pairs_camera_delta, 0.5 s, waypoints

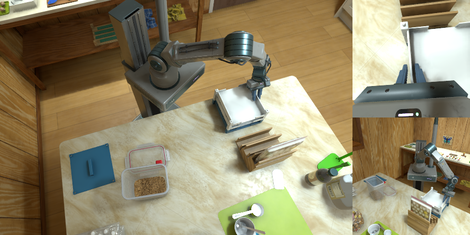R 449 -111 1239, 14 74 66, -95 28 -11, 19. Base. Camera 1196, -2 -43 -90

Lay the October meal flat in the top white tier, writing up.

position x=+0 y=-9 z=-9 rotation rx=-0.4 ry=+0.2 rz=+0.2 grip=+16 | base forward=+0 left=+0 turn_left=+0.0
